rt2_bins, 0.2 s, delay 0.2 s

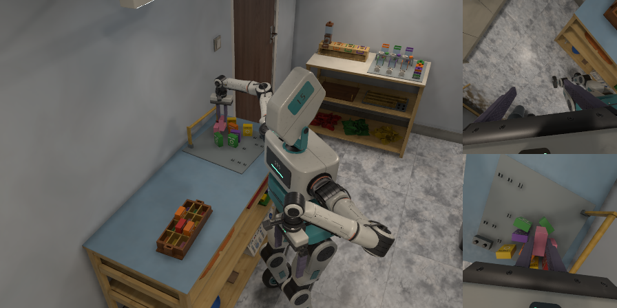R 71 -790 183, 0 -1 -100, 77 -63 0, 29. L 330 399 376, 0 0 -100, 0 -100 0, 128. Base. Camera 830 1096 1481, -31 -73 -61, -91 41 -2

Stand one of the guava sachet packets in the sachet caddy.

0 155 156 131 129 129 127 202 128 128 128 128 128 128 0 128 128 128
